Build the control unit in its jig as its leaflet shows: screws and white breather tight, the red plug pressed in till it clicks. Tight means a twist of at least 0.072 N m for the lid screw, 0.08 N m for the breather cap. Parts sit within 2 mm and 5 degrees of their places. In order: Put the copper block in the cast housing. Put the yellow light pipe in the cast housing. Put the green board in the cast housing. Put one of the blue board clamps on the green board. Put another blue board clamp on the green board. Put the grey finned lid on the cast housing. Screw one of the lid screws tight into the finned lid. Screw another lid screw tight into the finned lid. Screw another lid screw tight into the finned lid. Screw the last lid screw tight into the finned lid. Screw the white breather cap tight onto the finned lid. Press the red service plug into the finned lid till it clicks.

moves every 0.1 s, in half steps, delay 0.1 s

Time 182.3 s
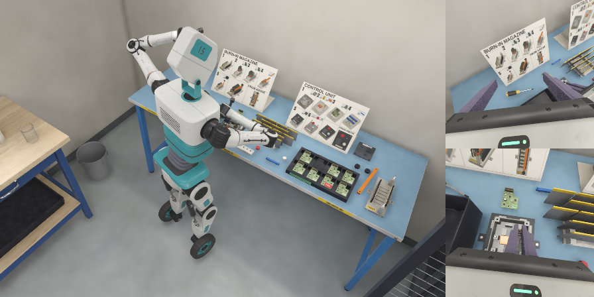C548 R539865633533582547583499444009e575815553 L496786690555577533552500414128e389762677

R500508500500500500515
R500506500500500500506
hold
hold
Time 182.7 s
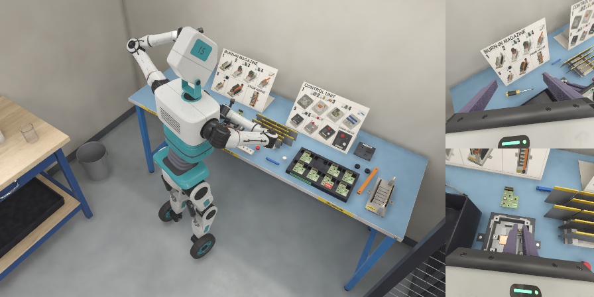C548 R539866633533582547583499444022e575816553 L496786690555577533552500414128e389762677

hold
hold
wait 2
R500486500 L500500500500500500460
R500468500 L500500500500500500460
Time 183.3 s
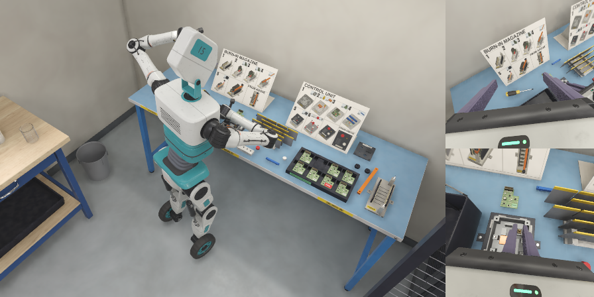C548 R539866633533582547583499444015e575816553 L496786690555577533552500414128e389762677

R500450500 L500502498500500500460
R500436502e507464517
R500436500e511450518 L500500500500502500460
R500448500e511446516 L500500500500502500460
